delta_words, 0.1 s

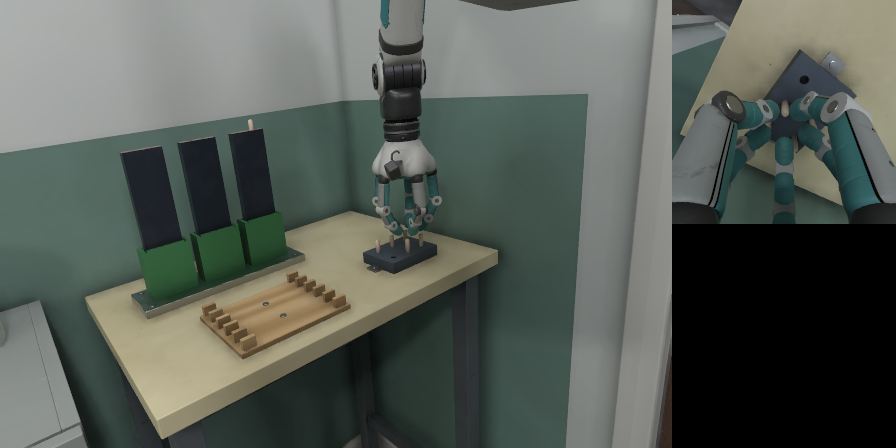R 98 265 772, 0 100 0, -32 0 95, 26, tips 0 -21 146, 20 -6 146, 13 17 146, -12 17 146, -20 -6 147. Base. Camera 337, -3 31 95, 99 10 0

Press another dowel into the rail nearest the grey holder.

R right 0 open 1t500500499i501499500m500500500r499501500l500500499 B500500500
